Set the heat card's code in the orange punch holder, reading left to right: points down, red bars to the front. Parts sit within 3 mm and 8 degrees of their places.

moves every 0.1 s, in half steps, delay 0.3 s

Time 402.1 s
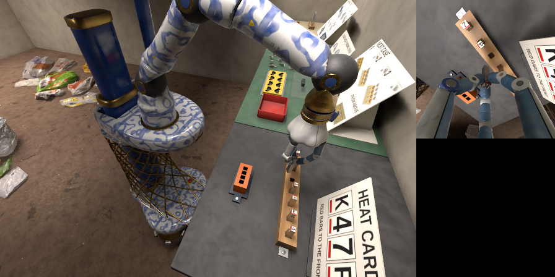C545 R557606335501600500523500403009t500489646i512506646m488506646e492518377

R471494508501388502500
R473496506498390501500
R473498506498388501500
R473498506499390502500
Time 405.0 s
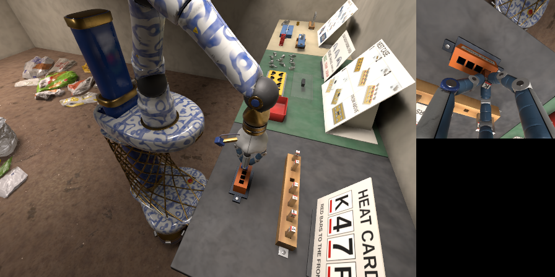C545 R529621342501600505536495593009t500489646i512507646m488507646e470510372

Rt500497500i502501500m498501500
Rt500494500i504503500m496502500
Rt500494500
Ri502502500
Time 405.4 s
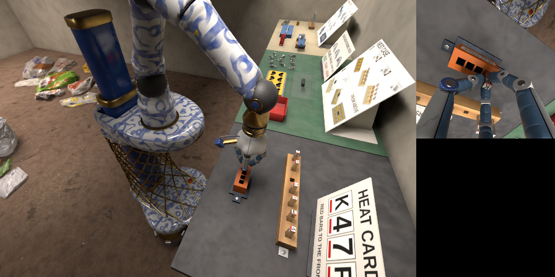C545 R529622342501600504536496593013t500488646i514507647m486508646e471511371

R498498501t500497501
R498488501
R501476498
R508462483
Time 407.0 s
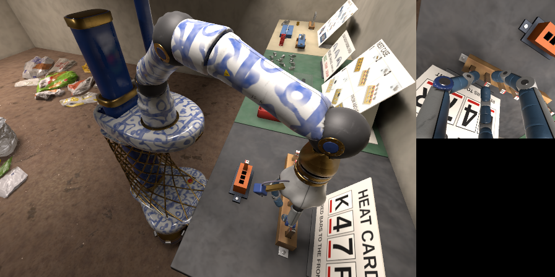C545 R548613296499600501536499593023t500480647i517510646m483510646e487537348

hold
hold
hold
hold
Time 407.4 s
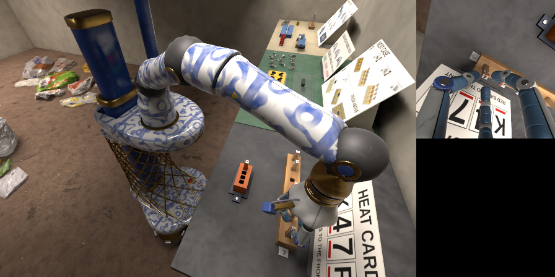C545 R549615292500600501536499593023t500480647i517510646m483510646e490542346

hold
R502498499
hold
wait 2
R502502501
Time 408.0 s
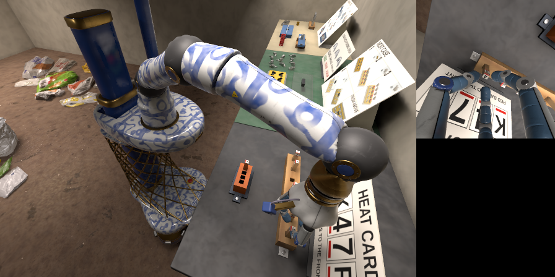C545 R550615292500600500536500593023t500480647i517510646m483510646e490541346

R505508503
R505516503
R502524501
R500526500
R500526500t500503500i498499500m502499500
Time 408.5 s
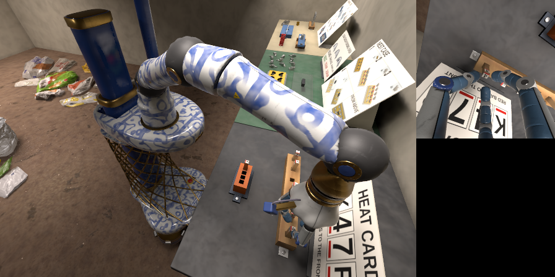C545 R550616293500600500536500593023t500480647i517510646m483510646e490542346

R500520500t500505500i496497500m504498500
R500512500t500505500
R500504500t500505500i496497500m504498500
Rt500505500i496498500m504498500
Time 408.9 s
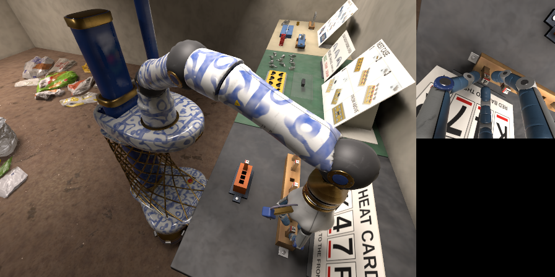C545 R551622293500600500536500593020t500483647i515509647m484509646e491544345

Rt500505500i495498500m504498500
Rt500502499i497499499m502499499
R500498500t500504497i493496496m506496496
R500488500t500507495i490494493m510494493
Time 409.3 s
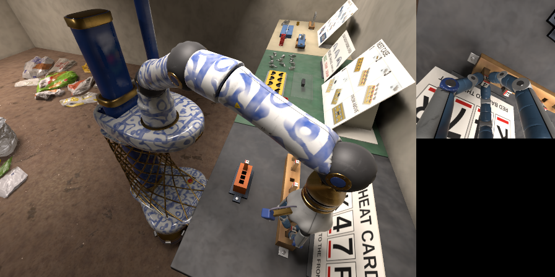C545 R551622293500600500536500593012t500487647i513507647m487508647e491544345

R499470502t500507496
R496442509i491495495m510496495
R490422522i491496495
R474422553
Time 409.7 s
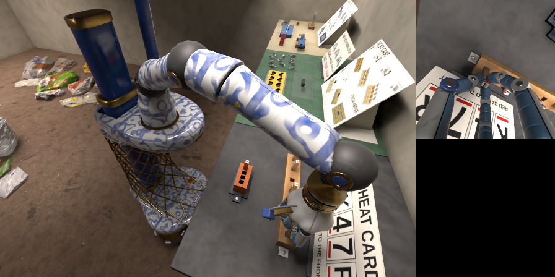C545 R551621293500600500536500593009t500488646i511506646m488506646e491544345

R458436585
R445452607
R442470616
R442488616
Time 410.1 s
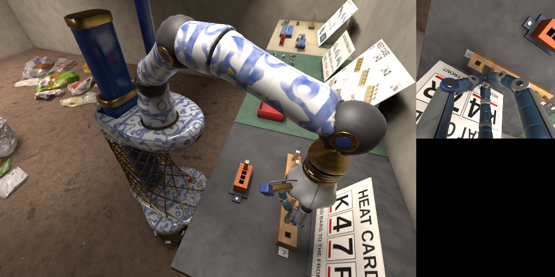C545 R547607300500600500536500593009t500489646i511506646m488506646e486534350

R442504616
R448522602
R458536580
R474538549i490497495
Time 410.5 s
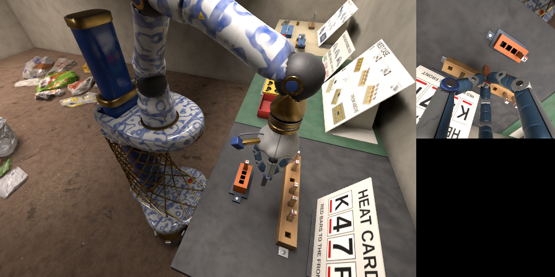C545 R535601324500600499536501593009t500489646i511505646m488507646e473514366

R490532522
R498518507
hold
R498500501
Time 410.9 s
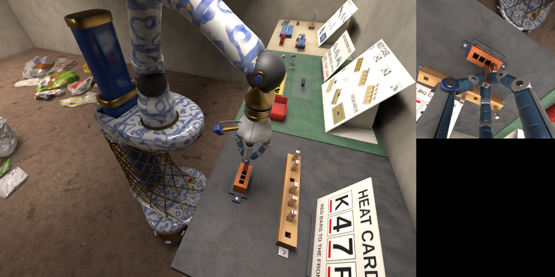C545 R527608338500600500536500593009t500489646i511506646m488507646e467507377

hold
R500502500
R500506500501498498500
R500514500503498497500
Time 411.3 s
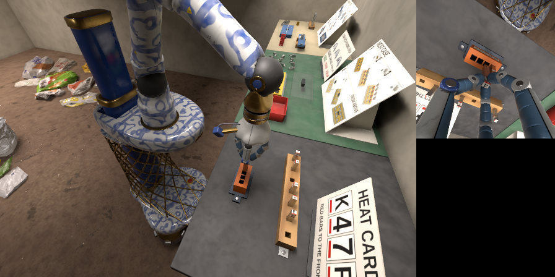C545 R527610339500600500536500593009t500489646i511506646m488507646e467507377

R500520500e497506482
R499522498502500499500e501508481
R500526500
R500532500
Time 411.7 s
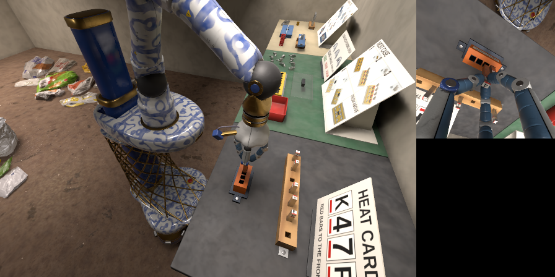C545 R527612339501600502535498594009t500489646i511506646m488507646e467508376

R500530500
R500526500t500504498i492498496m508497496
R500518500t500501500i497499499m503499499
R500512500t500499500i501500500m499500500
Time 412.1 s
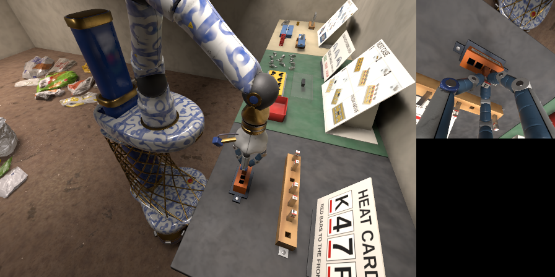C545 R527618339501600502535497594009t500489646i511506646m488507646e468509372

Rt500499500i501501500m499501500
Rt500498500i501501500m498501500
Rt500497500i502501500
Rt500496500i504502500m497502500
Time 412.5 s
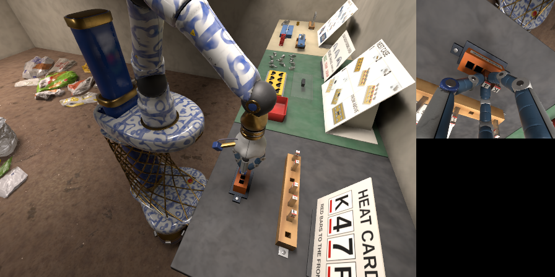C545 R527622339501600502535497594012t500488646i513506646m486507646e470511370

Rt500496500i503502500
Rt500496500
R500498500i501502500
R500488500t500498500
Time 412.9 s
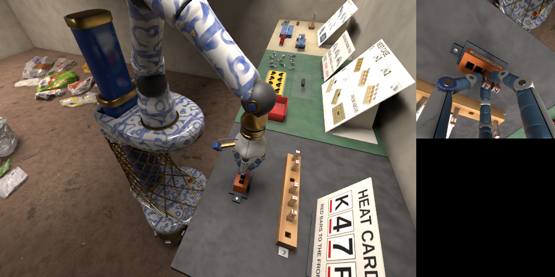C545 R527622339501600502535497594019t500484646i516508646m484509646e470511370

R504474501500498500500i501501500
R521460509500492500500m500501500
R544454517500480500500
R567464523498454501500
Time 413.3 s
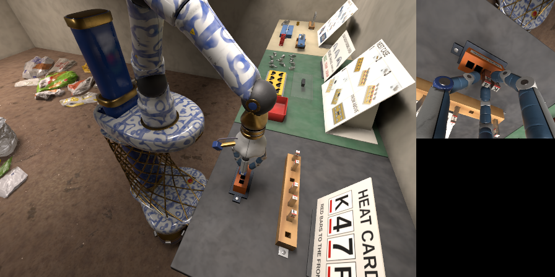C545 R527619339501600502534498594022t500481646i517510646m483509646e469510371

R578480526496428501500
R576492524496410501500
R567496523498402501500
R560498520498400499500
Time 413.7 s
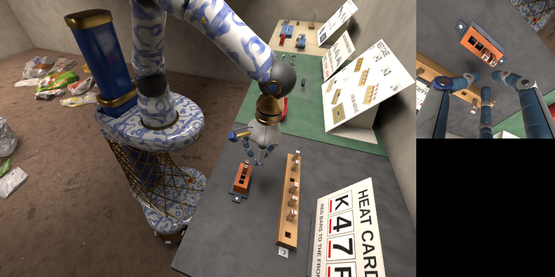C545 R538612342501600501512499599023t500481646i517510646m483510646e471510372

R560498522498400499500
R567500525499402498500
R574504525500412500500
R578510526500434500500
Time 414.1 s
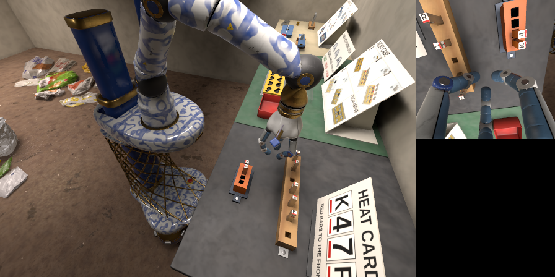C545 R552611347499600500444500583023t500481646i517510646m483510646e478516366

R579512528499458498500
R558514521499482498500
R534514511499494498500
R514510504
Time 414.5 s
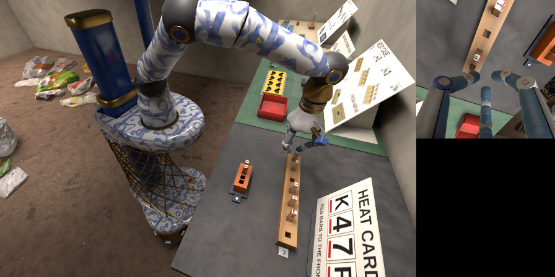C545 R569613353499600501407499538023t500481646i517510646m483510646e492528361

hold
hold
hold
R500504500
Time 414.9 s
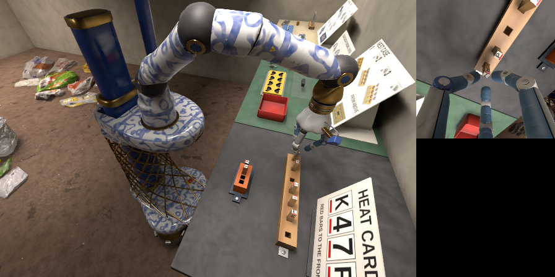C545 R574615354499600500406499535023t500481646i517510646m483510646e496531361

R498508501
R496516501
R498522499
R499526498
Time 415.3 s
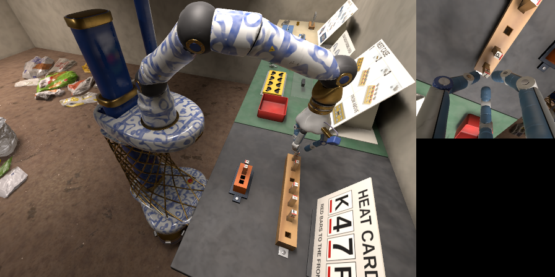C545 R574616354500600500406500535023t500481646i517510646m483510646e496531361

R500524500t500501500i498499500m502499500
R500518500t500503500i496498500m503498500
R498512501m503498500
Rt500503500i496498500m504498500
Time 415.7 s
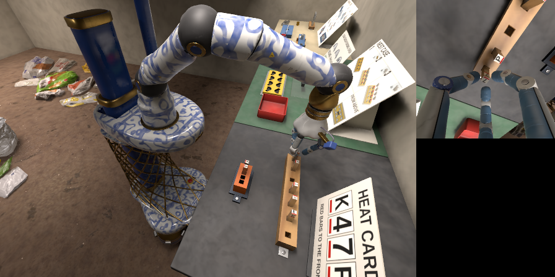C545 R573620354500600500406500535023t500481646i517510646m483510646e496532360

Rt500503501i496498500m504498500
Rt500503501i496498500m504498500
Rt500504500i496497500m502499500
Rt500502498i497498498m503498498
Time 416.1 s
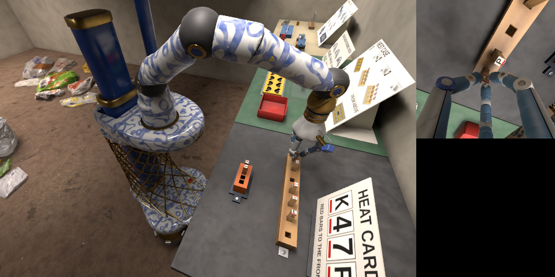C545 R573623354500600500406500535015t500484646i513508646m487508646e497533360

R500490500t500505497i493496496m507495496
R500474500t500507496i490494494m510494494
R496448499500502500500
R486430496500508500500i491495495
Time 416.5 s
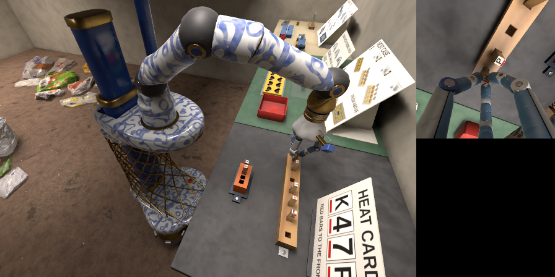C545 R573622354500600500406500535012t500486647i512507647m488507647e497532360

R460426482500526500500
R434434471500546500500
R422454468500568500500
R427470471501584502500
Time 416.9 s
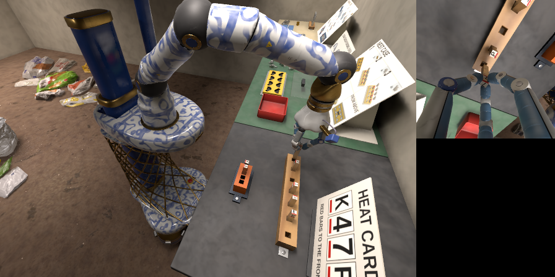C545 R571611354500600500408500540010t500486646i511506646m489506646e494529362

R434482471502594501500
R436488472502594501500
R436492472502594501500
R432496472501592502500
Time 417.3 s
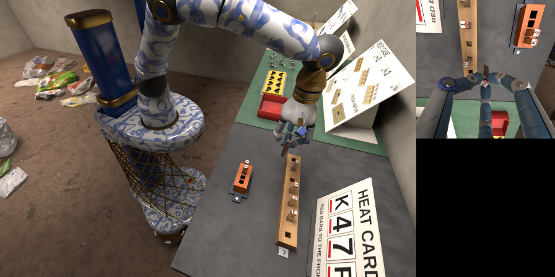C545 R556602347500600500440500580010t500486646i511506646m489506646e481517366

R422502468501586502500
R415510464500574500500
R422524466500550500500
R434536471501526502500
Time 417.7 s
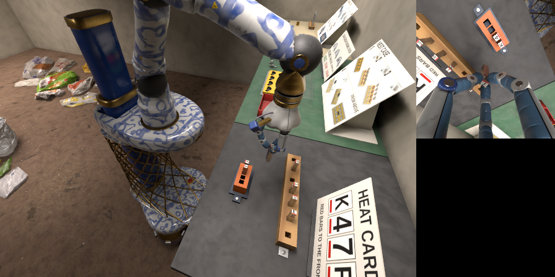C545 R542601341500600500503500600010t500486646i511506646m489506646e473511372

R460536482501510502500
R481530491
R496516499
hold
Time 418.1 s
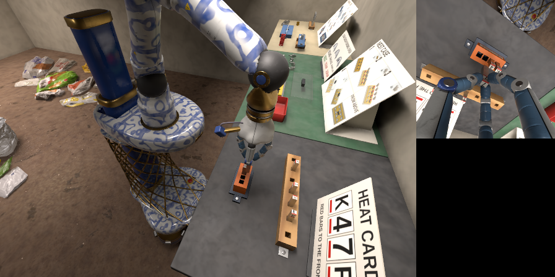C545 R527607335500600500535500594010t500486646i511506646m489506646e467507376

hold
hold
R502506501499500502500
R504512505499498504500
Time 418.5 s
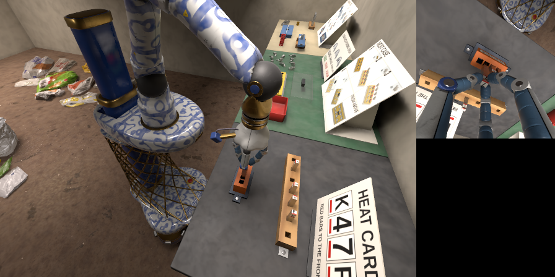C545 R526610334500600500535500594010t500486646i511506646m489506646e467508375

R502518506
R501522502
R500528500
R500532500
R500530500m509496496
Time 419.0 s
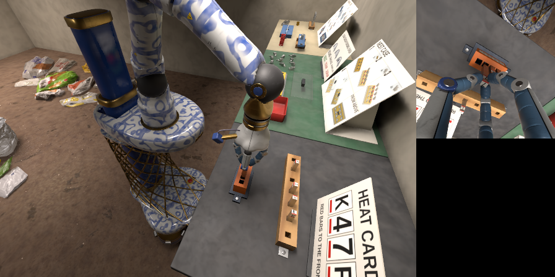C545 R526612335498600500534501594010t500486646i511506646m489506646e468509374

R500526500t500505498i493497496m507497497
R500518500t500502499i498499499m502499499
R500512500t500499500i501500500m499500500
Rt500499500i501501500
